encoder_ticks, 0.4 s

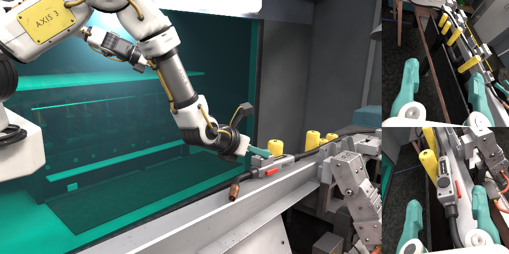R joints 36 50 8 106 -36 -41 -170, 578 -377 1148, 90 -4 -43, -4 -100 0, 72. L joints 42 49 65 98 61 -3 86, 636 41 1325, 75 -50 -43, -46 -86 21, 72. Torso joints 900. Camera -19 -793 1397, 66 70 -26, 73 -68 0
2460,2611,2138,3252,1636,1586,118,72,2524,2602,2785,3167,2743,2010,3021,72,900

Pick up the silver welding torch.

2334,2735,2030,3098,1671,1576,194,72,2528,2604,2789,3169,2741,2007,3020,72,901
